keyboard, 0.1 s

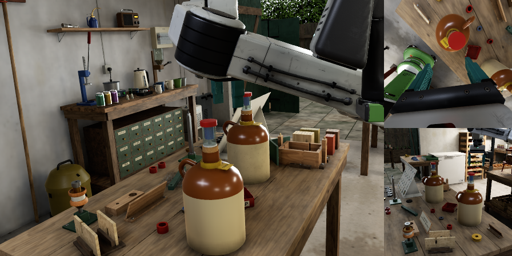R 82 148 870, 0 100 0, -47 0 88, 80. Base. Camera 551, -2 24 97, 100 8 0

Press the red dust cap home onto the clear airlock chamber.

> d20 r5 s3
